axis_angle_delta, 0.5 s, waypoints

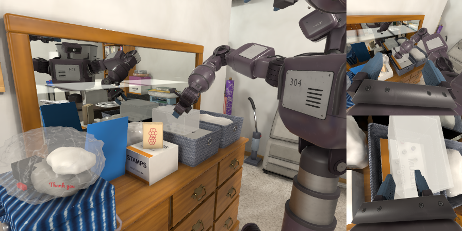R 482 -509 264, 24 -70 -67, -60 -66 46, 48. L 306 1 710, 21 -97 -11, -97 -20 -11, 94. Camera 610 611 518, -8 -97 -24, -100 8 2

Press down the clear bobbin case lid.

right position: -2.3 2.1 5.5; rotation: 0.96 -0.28 0.09 0.7; gripper: 8.6
left position: 0.1 -0.1 0.0; rotation: 0.84 0.54 0.09 0.1
